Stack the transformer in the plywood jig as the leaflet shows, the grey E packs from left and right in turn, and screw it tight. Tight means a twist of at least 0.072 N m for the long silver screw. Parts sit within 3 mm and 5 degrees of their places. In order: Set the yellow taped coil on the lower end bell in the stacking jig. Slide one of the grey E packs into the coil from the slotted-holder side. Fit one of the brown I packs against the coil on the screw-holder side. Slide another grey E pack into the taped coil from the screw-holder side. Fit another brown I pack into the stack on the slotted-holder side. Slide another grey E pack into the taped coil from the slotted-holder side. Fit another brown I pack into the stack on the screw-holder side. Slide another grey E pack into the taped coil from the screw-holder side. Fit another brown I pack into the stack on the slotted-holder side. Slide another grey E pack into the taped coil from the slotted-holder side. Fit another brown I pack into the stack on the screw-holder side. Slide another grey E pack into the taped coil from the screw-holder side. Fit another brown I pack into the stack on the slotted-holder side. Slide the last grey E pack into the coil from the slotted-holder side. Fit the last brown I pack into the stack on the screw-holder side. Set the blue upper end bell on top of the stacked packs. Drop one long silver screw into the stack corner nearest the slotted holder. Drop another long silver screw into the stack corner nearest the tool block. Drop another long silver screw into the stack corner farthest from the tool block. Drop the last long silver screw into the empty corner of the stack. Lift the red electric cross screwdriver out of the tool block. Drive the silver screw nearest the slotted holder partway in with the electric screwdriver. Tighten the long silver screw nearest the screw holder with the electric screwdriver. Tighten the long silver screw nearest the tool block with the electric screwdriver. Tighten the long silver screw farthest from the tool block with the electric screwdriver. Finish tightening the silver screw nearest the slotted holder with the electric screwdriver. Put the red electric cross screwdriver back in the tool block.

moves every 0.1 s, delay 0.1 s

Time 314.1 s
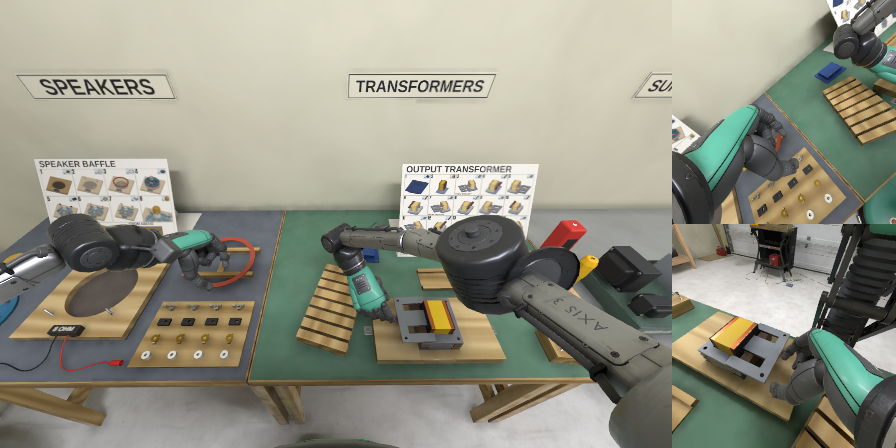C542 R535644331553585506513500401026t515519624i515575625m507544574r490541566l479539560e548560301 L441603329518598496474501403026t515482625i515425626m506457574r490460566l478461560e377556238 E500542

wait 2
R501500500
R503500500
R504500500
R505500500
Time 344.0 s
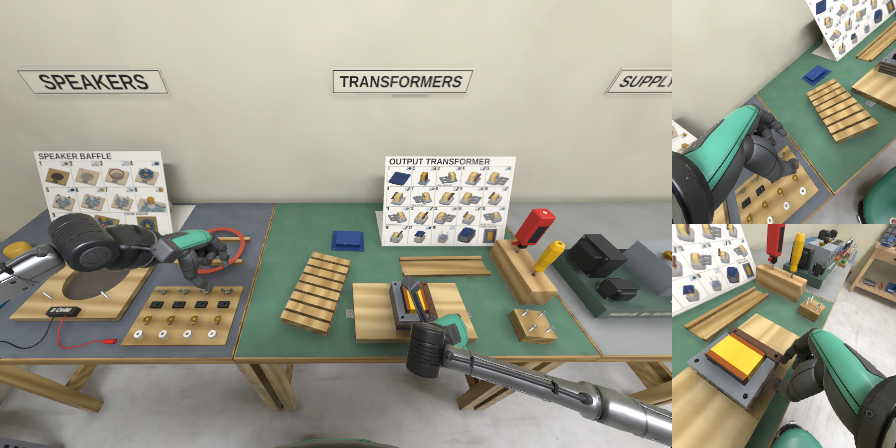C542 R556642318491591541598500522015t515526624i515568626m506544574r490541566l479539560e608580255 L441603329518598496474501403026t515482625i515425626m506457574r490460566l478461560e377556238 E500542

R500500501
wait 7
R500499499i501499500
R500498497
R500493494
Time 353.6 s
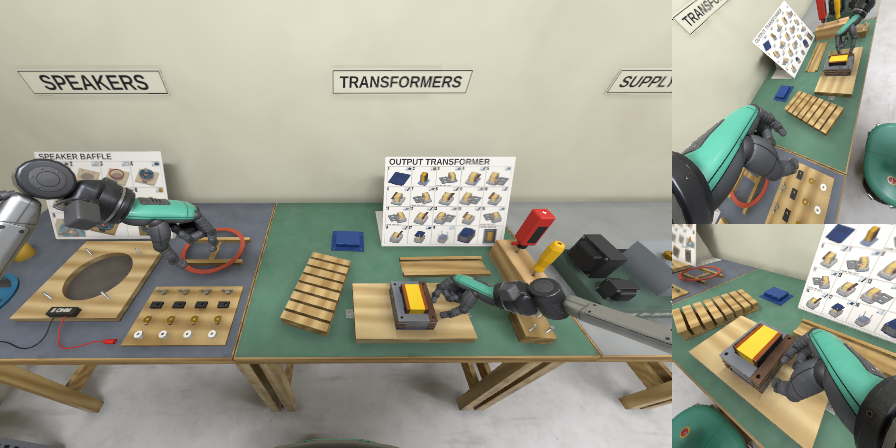C542 R567644332445583485474500596015t515526624i515568625m506544574r490541566l479539560e623557251 L436589330512599488429500430026t515482625i515425626m506457574r490460566l478461560e390578249 E500542

R504491500t500487500i501518499
R504485502t500483500i500521499
R499478508500498501500t500482500i500519500
R493474515500497501500i499508501
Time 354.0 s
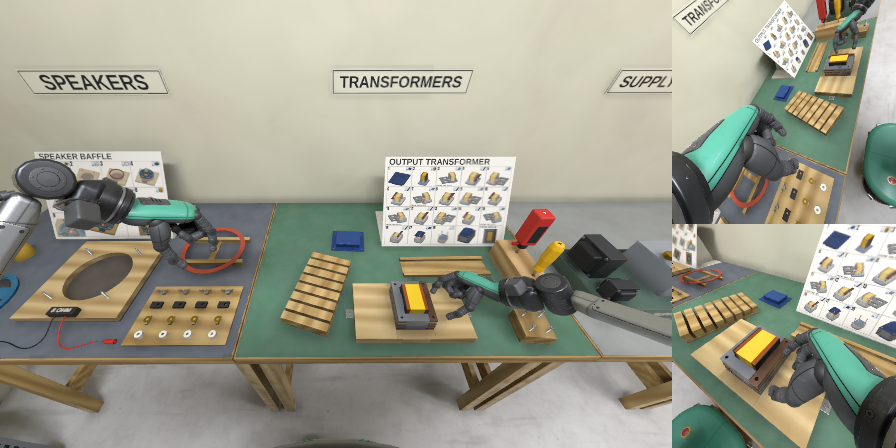C542 R568638333445582485473499596045t515508625i515592624m506544574r490541566l479539560e624555251 L436589330512598488429500430026t515482625i515425626m506457574r490460566l478461560e390578249 E500542

R483472526500496501500
R475474534499497501500i500497501 L499500501
R469477539498499499500i500498500
R466479541498503496500
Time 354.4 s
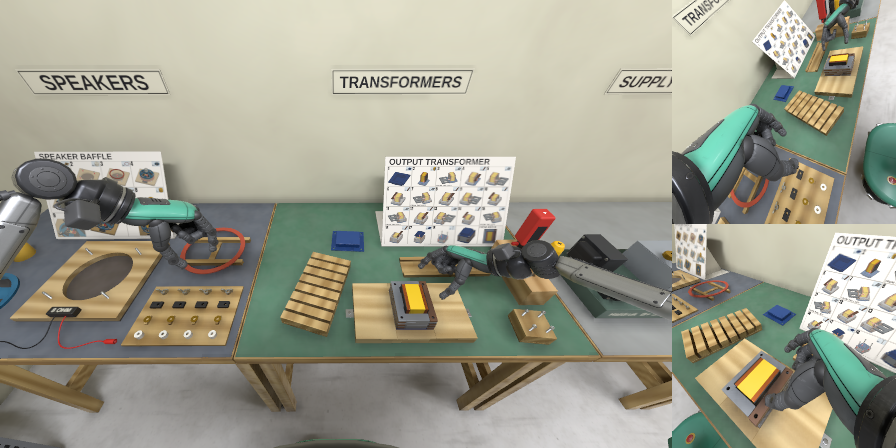C542 R558627346445582482469501595052t515501624i515592626m506544574r490541566l479539560e620556260 L436589330512599488429500429026t515482625i515425626m506457574r490460566l478461560e390578249 E500542

R465480542499506494500e482496537
R465481542499509493500e480492538
R466482542500511493500e478491536
R466484541502512494500
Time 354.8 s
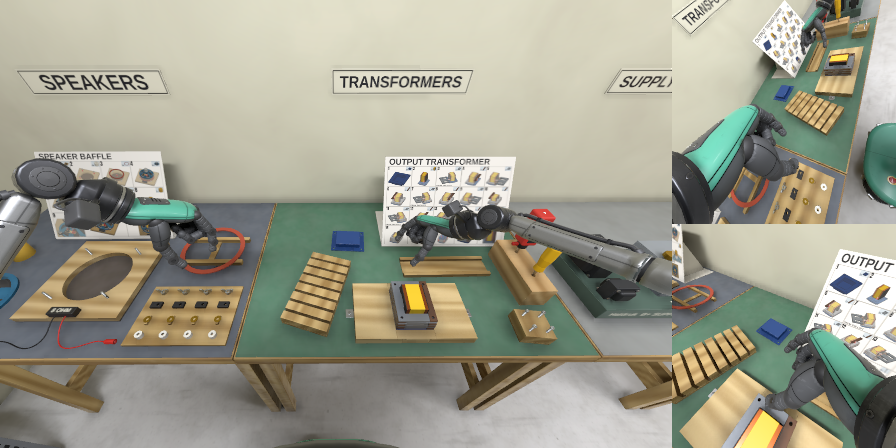C542 R544619365451586486480504598052t515501624i515592625m506544574r490541566l479539560e612554277 L436589330512599488429500430026t515482625i515425626m506457574r490460566l478461560e390578249 E500542

R469485538503511496500
R473487533503510498500
R481491523503507499500
R489495514503504500500
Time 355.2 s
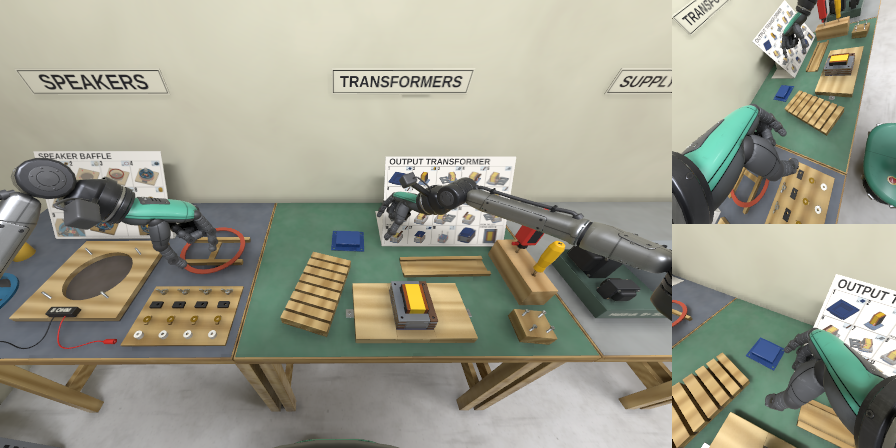C542 R532614379453588496493501600052t515501624i515592625m506544574r490541566l479539560e602553287 L436589330512598488429500430026t515482625i515425626m506457574r490460566l478461560e391578249 E500542

R496498506
hold
hold
hold
hold
